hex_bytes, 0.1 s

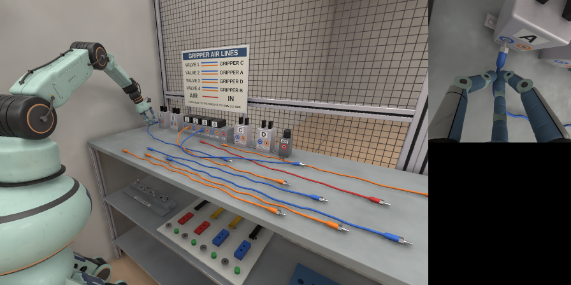R -402 311 1249, 33 92 24, 67 -5 -74, 0, tips 0 -14 147, 7 1 149, -3 3 148. Base. Camera 366, -1 34 94, 100 2 0

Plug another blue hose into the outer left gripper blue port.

80C7FA804800800800ED2800800800800800800800800800800800800
